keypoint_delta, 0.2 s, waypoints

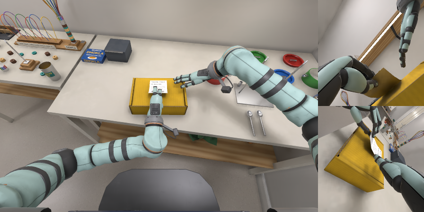R 149 465 378, 3 100 8, -94 0 34, 24, tips 47 87 62, 23 120 82, 3 129 86. L -4 442 334, 3 47 88, 3 88 -47, 0, tips 13 -39 103, 18 -47 105, 4 -48 105. Base. Head 0 52. Camera 552, 0 85 53, 100 0 0

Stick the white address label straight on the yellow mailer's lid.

R493503501500500500500500500t500500500i499500500m500499501 L499510496501500500501500500t502485493i499511495m500505498 B500500500
